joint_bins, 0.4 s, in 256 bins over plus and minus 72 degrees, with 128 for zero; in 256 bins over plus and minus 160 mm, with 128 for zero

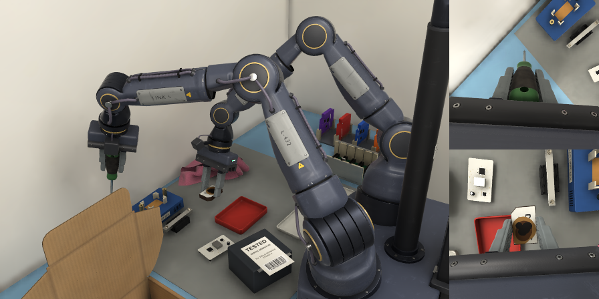R joints -21 49 -3 90 1 38 112, 507 15 102, 4 33 -94, 100 -10 1, 36. L joints -35 51 -70 66 38 68 100, 629 245 275, 29 -3 -96, -78 -58 -21, 32. Torso joints 578. Base. Camera -202 952 939, 49 -70 -52, -83 -55 -5

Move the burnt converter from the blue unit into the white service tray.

129 108 128 167 128 109 127 61 128 128 128 128 128 128 128 0 128 128 128 128
